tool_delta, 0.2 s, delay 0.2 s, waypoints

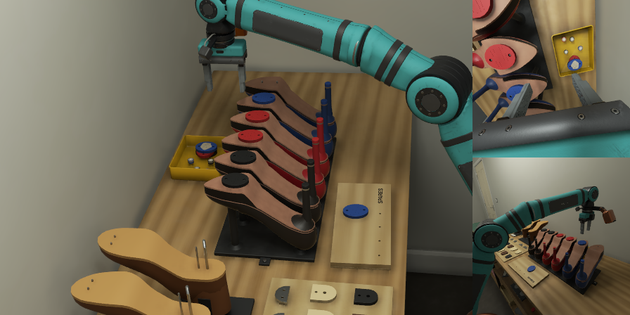R -104 930 1737, 0 100 0, -98 0 21, 72. Base. Camera 1174, -5 55 83, 100 8 0

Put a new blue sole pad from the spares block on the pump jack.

R540430493500500499500 B501500500
